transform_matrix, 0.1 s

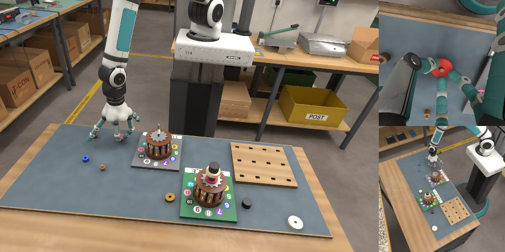R 414 -283 40, 0 0 -100, 70 72 0, 22, tips 0 -19 146, 103 -34 137, 11 16 147, -12 16 146, -104 -34 136. Base. Camera 1102 -19 639, -80 0 -60, -6 99 8
matrix: -0.716 0.698 -0.002 0.414 0.698 0.716 -0.001 -0.283 0.001 -0.002 -1.000 0.040; gripper: 0.022; thumb: 0.000 -0.019 0.146; index: 0.103 -0.034 0.137; middle: 0.011 0.016 0.147; ring: -0.012 0.016 0.146; little: -0.104 -0.034 0.136
base: 0.000 0.000 0.000

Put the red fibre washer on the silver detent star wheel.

matrix: -0.716 0.698 -0.002 0.414 0.698 0.716 0.000 -0.283 0.001 -0.001 -1.000 0.042; gripper: 0.008; thumb: 0.000 -0.008 0.140; index: 0.097 -0.032 0.141; middle: 0.005 0.007 0.141; ring: -0.005 0.007 0.141; little: -0.101 -0.033 0.139
